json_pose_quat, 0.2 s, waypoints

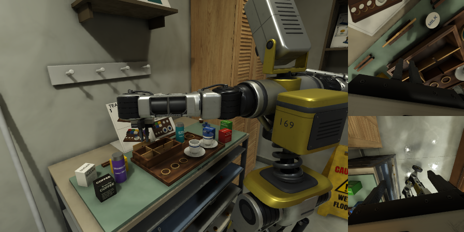R 289 -369 197, 0 0 -100, -81 -58 0, 110. L 426 435 107, 0 -1 -100, -40 -91 1, 16. Base. Camera -416 545 501, 90 -30 -31, -32 -95 -4
{"right": {"position": [0.289, -0.369, 0.197], "rotation": [0.001, 0.889, -0.457, 0.002], "gripper": 0.110}, "left": {"position": [0.426, 0.435, 0.107], "rotation": [0.003, 0.978, -0.207, -0.001], "gripper": 0.016}, "base": [0.000, 0.000, 0.000]}

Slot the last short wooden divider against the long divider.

{"right": {"rotation": [0.002, 0.890, -0.457, 0.002]}, "left": {"position": [0.484, 0.462, 0.095], "rotation": [0.000, 0.861, -0.509, -0.001], "gripper": 0.020}, "base": [0.000, 0.000, 0.001]}
